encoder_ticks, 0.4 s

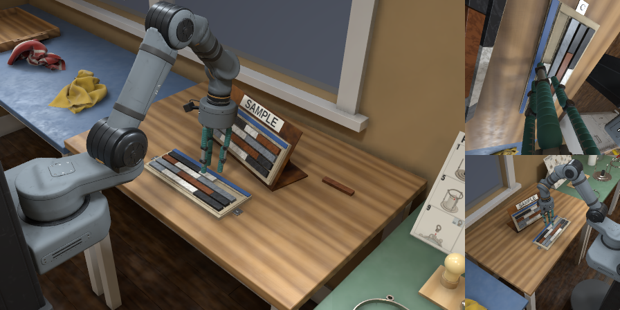R joints 17 -22 32 108 -15 57 18, 518 -16 54, -17 -1 -99, -47 -88 9, 40. Torso joints 742. Base. Camera -255 -853 875, 59 57 -57, 70 -71 1
2237,1802,2415,3281,1878,2698,2255,40,742,0,0,2048

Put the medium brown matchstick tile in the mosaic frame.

2296,1814,2383,3313,1821,2651,2175,0,742,0,0,2048
